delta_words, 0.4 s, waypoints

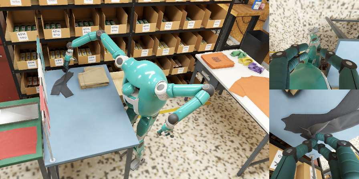R -528 1341 1820, -24 97 -8, -22 -14 -96, 0, tips 0 -1 144, 12 11 145, -12 -2 146. L 343 1318 1062, -8 97 25, -95 0 -31, 27, tips 0 23 146, 12 -21 147, -12 -21 147. Base. Camera 2279, 6 65 76, 100 -10 0

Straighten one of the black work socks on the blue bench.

R left 6 up 42 near 33 ccw 4 tipleft 5t500522485i500481492m500482489 L right 0 tipaway 0i500500500m500500500
